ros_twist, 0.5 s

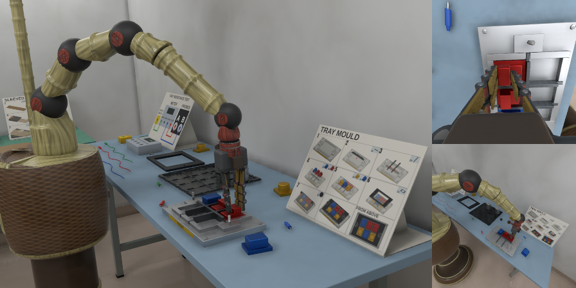R 514 -531 864, 1 1 -100, -100 -9 -1, 26. Base. Camera -10 -1777 1376, 35 91 -23, 93 -37 -7

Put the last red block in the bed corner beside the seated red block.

twist: {linear: {x: 0.001, y: -0.001, z: -0.001}, angular: {x: 0.00, y: 0.00, z: 0.00}}
gripper: {position: 0.042}
cmd_vel: {linear: {x: 0.000, y: 0.000}, angular: {z: 0.000}}
